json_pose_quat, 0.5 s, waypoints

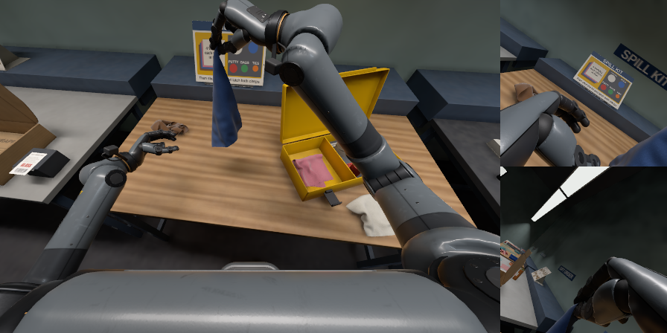R 578 75 501, 40 64 -65, 36 55 76, 0, tips 16 40 125, 24 53 125, 6 50 126, -14 43 56. L 528 274 226, 38 -86 -33, -91 -41 2, 44, tips 17 -16 124, 26 -77 125, 6 -77 125, -13 -40 67. Base. Head 0 55. Camera 122 0 660, 57 0 -82, 0 -100 0
{"right": {"position": [0.578, 0.075, 0.501], "rotation": [0.114, 0.258, 0.872, 0.400], "gripper": 0.000, "thumb": [0.016, 0.040, 0.125], "index": [0.024, 0.053, 0.125], "middle": [0.006, 0.050, 0.126], "ring": [-0.014, 0.043, 0.056]}, "left": {"position": [0.528, 0.274, 0.226], "rotation": [0.321, 0.688, -0.439, 0.480], "gripper": 0.044, "thumb": [0.017, -0.016, 0.124], "index": [0.026, -0.077, 0.125], "middle": [0.006, -0.077, 0.125], "ring": [-0.013, -0.040, 0.067]}, "base": [0.000, 0.000, 0.000], "head": [0.001, 0.961]}

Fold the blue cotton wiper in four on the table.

{"right": {"position": [0.565, 0.077, 0.503], "rotation": [0.060, 0.141, 0.894, 0.420], "thumb": [0.019, 0.062, 0.116], "index": [0.023, 0.042, 0.122], "middle": [0.006, 0.039, 0.120], "ring": [-0.013, 0.042, 0.056]}, "left": {"position": [0.532, 0.272, 0.229], "rotation": [0.352, 0.658, -0.466, 0.476], "thumb": [0.017, -0.016, 0.123], "index": [0.026, -0.076, 0.125], "middle": [0.006, -0.077, 0.124], "ring": [-0.013, -0.041, 0.067]}}
